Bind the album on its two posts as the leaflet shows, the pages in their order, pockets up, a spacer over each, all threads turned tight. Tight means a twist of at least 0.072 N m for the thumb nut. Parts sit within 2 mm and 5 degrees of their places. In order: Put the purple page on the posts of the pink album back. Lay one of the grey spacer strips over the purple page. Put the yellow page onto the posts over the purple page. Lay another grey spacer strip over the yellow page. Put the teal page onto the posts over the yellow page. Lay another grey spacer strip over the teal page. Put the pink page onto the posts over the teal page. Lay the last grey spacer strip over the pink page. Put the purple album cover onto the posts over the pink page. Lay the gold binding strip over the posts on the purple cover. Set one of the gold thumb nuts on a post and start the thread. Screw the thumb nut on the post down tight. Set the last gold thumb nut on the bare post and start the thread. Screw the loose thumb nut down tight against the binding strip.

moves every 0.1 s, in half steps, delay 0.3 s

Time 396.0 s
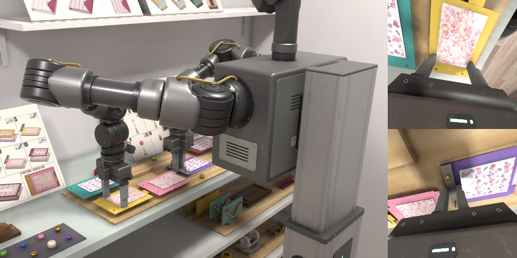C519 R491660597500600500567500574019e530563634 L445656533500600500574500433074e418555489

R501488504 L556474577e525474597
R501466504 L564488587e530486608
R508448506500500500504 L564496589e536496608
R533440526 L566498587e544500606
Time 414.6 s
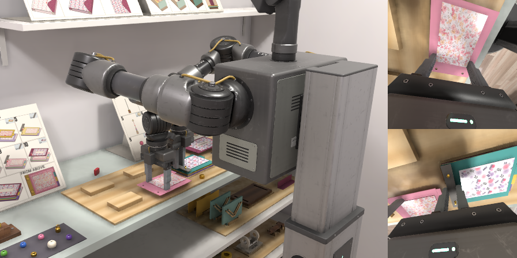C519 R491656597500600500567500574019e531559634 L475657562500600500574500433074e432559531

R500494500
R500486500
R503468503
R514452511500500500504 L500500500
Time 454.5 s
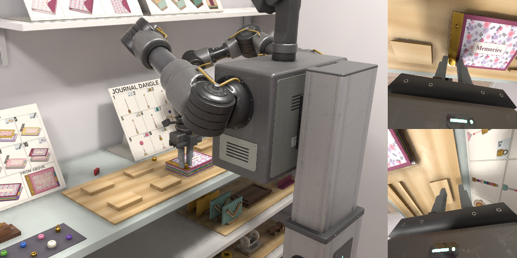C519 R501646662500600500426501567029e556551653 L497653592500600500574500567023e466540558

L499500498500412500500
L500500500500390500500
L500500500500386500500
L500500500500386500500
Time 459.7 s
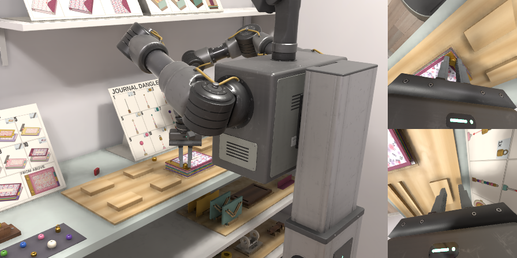C519 R501646662500600500426501567029e556550654 L497653591500600500405500531017e464542558

L500500500500614500500
L500500500500614500500e496504499
L500500500500616500500
L500500500500614500500e493506498
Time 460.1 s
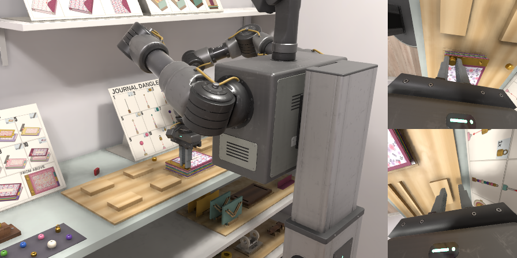C519 R501646662500600500426501567029e556550654 L497653592500600500450500587017e463543558

L500500500500614500500
L500500500500614500500
L500500500500608500510
L500500500500568500506
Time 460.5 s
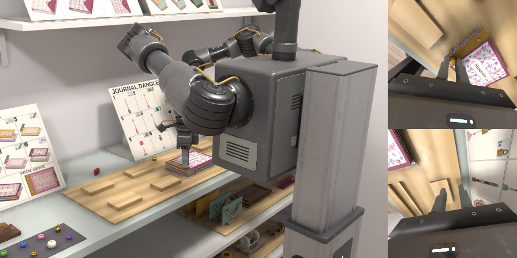C519 R501646662500600500426501567029e556550654 L497653592500600500531500595017e463543558

L500500500500524500500
hold
hold
hold
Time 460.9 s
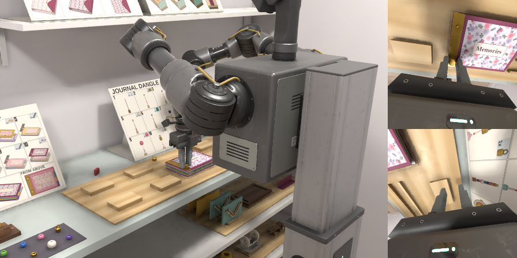C519 R501646662500600500426500567029e556550654 L497653592500600500574500567023e465540558

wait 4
L502502499
hold
hold
hold
L499500498500454500500
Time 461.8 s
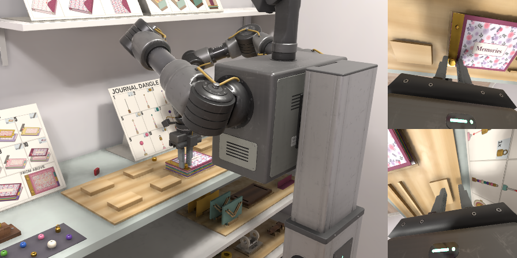C519 R501646662500600500426501567029e556550654 L497653592500600500574500568023e465541559

L499500498500408500500
L500500500500386500500
L498498501500386500500
L500500500500386500500
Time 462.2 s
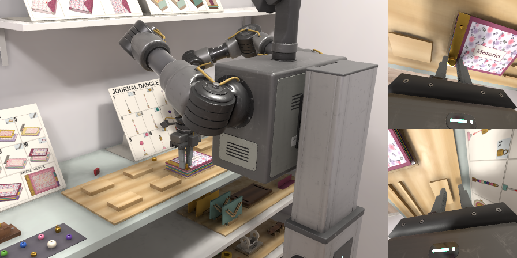C519 R501646662500600500426500567029e556550654 L497653591500600500539500592023e464543558

L500500500500386500500
L500500500500386500500e489520497
L499500498500386500500
L500500500500386500500
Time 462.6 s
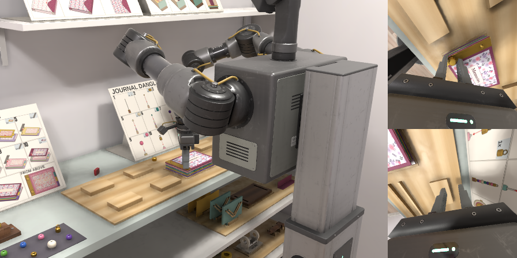C519 R501646662500600500426500567029e556550654 L497653592500600500457500590023e459548557

L500500500500386500500
L500500500500386500500
L502500499500388500500
L500500500500386500500e493518498
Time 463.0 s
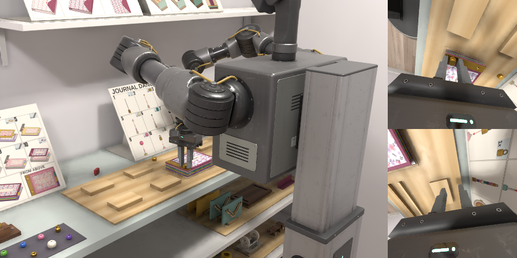C519 R501646662500600500426500567029e556550654 L497653592500600500404500529023e457553556

L500500500500386500500
L500500500500386500500e500504500
L500500500500386500500e502498501
L500500500500386500500
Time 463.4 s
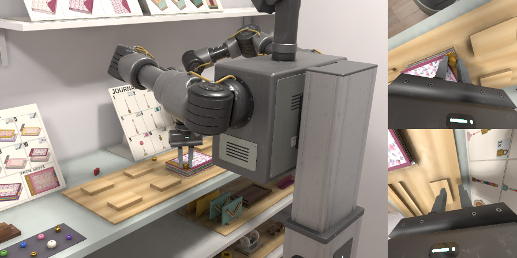C519 R501646662500600500426500567029e556550654 L497653592500600500414500449023e455558556

L502500499500386500500e502498501
L499500498500386500500
L500498500500388500500e500502500
L500500500500386500500e502494501
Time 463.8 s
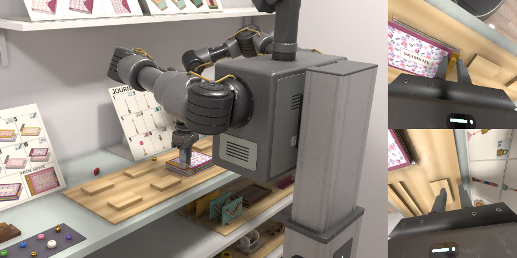C519 R501646662500600500426501567029e556551654 L497653592500600500471500404023e455558556

L500500500500386500500
L499500498500388500500e500500500
L499500498499388498500e502498501
L500498500500386500500
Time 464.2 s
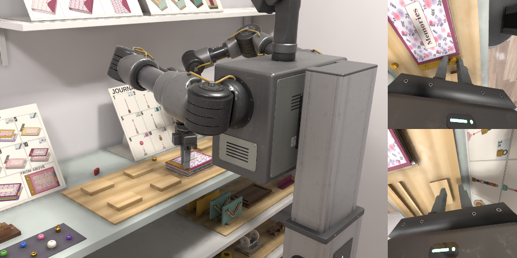C519 R501646662500600500426500567029e556550653 L497653592500600501552501414023e455558556

L500500500500394500500e500504500
L500500500500432500500
hold
hold
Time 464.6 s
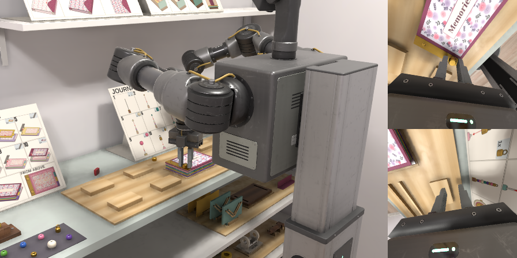C519 R501646662500600500426501567029e556550654 L497653592500600500598500479023e455559556

L500500500500500500490
hold
hold
hold
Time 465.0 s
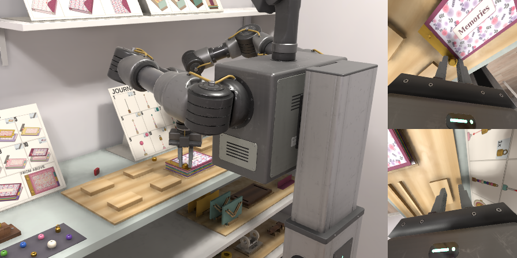C519 R501646662500600500426500567029e556550653 L497653592500600500600500490019e455559556

L500500500500508500500
L500500500500548500500
L500500500500590500500e507478502
L500500500500608500500
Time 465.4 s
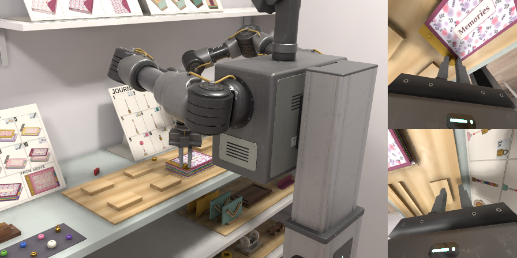C519 R501646662500600500426500567029e556550654 L497653592500600500599500488017e455559556

L500500500500612500500
L500500500500614500500e511474503
L500500500500616500500
L500500500500614500500
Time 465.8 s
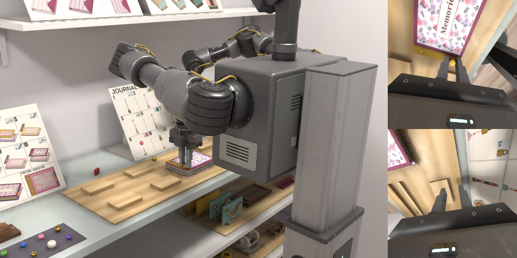C519 R501646662500600500426500567029e556550653 L497653592500600500559500419017e456555556

L500500500500612500500
L500500500501614502500e516474506
L500500500501616502500
L500500500500614500500e518474505
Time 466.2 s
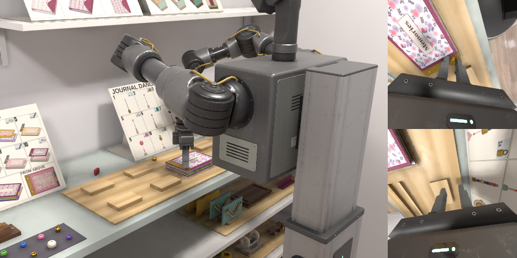C519 R501646662500600500426500567029e556551653 L497653592500600500489500401017e459550557

L500500500500614500500
L500500500500614500500
L500500500500614500500e504494501
L500500500500614500500
